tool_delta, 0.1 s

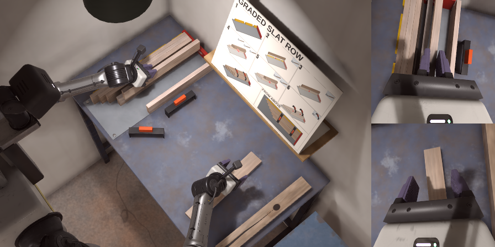R 119 1721 614, 57 61 54, 69 0 -73, 72. L -182 1669 996, 60 65 47, 62 0 -78, 16. Camera 1800, -3 91 42, 100 3 0

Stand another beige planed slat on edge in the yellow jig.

R501500500500500500500 L500501501500500500491
